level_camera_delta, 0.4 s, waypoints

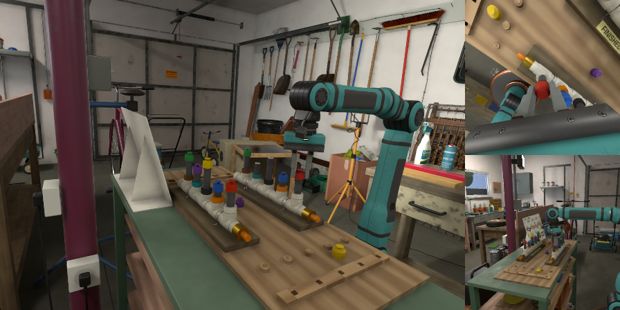R 211 220 777, 0 100 0, -99 0 14, 28. Camera 376, 1 22 98, 100 -6 0

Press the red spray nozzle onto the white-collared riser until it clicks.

R499505500500500500473
